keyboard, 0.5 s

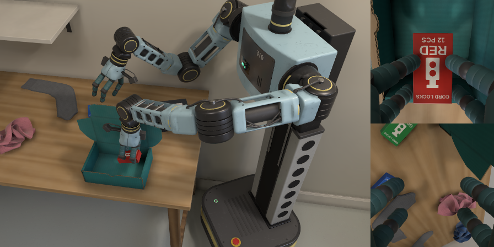R -292 802 955, -44 88 -15, -40 -34 -85, 55, tips 19 -35 131, 19 36 131, -19 36 131, -19 -35 131. L -195 925 773, -12 99 2, 14 0 99, 23, tips 19 20 130, 19 -19 129, -19 -26 131, -19 27 131. Base. Camera 1031, 0 71 71, 100 0 0

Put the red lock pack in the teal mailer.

R> x1 L> f44 x15
